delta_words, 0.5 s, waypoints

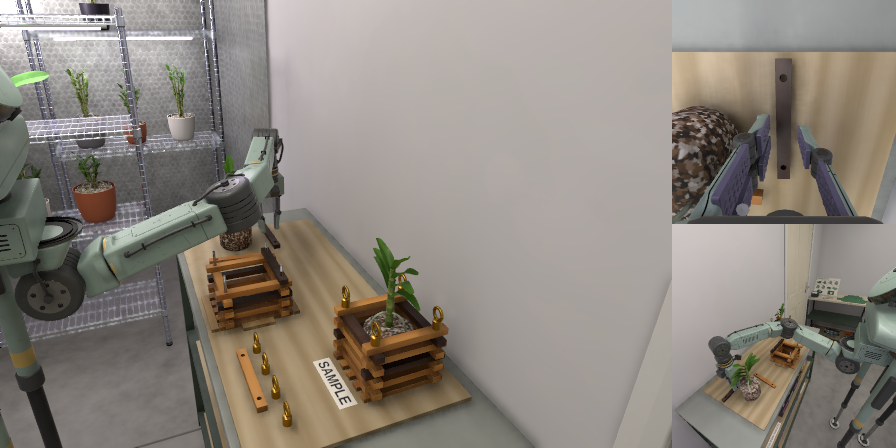R -185 578 1282, 0 100 0, 92 0 39, 30. Base. Camera 1454, 1 41 91, 100 -2 0

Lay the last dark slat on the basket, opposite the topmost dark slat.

R down 23 tipaway 0 close 1 B500500500
